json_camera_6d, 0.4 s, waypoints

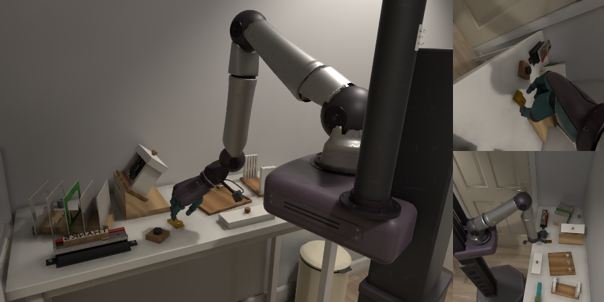R -136 194 1035, -34 69 64, -80 15 -58, 19, tips 15 23 124, 15 71 125, 6 43 74, -10 40 66, -22 39 60. Base. Camera 533, 4 -96 -29
{"arm": {"position": [-0.136, 0.194, 1.035], "rotation": [0.501, 0.709, -0.496, -0.797, 0.153, -0.584], "gripper": 0.019, "thumb": [0.015, 0.023, 0.124], "index": [0.015, 0.071, 0.125], "middle": [0.006, 0.043, 0.074], "ring": [-0.010, 0.040, 0.066], "little": [-0.022, 0.039, 0.060]}, "base": [0.000, 0.000, 0.000]}

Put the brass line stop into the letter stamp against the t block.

{"arm": {"position": [-0.145, 0.212, 1.037], "rotation": [0.500, 0.709, -0.497, -0.797, 0.154, -0.584], "gripper": 0.019, "thumb": [0.014, 0.022, 0.124], "index": [0.015, 0.071, 0.125], "middle": [0.006, 0.044, 0.074], "ring": [-0.010, 0.041, 0.065], "little": [-0.021, 0.039, 0.060]}, "base": [0.000, 0.000, 0.000]}
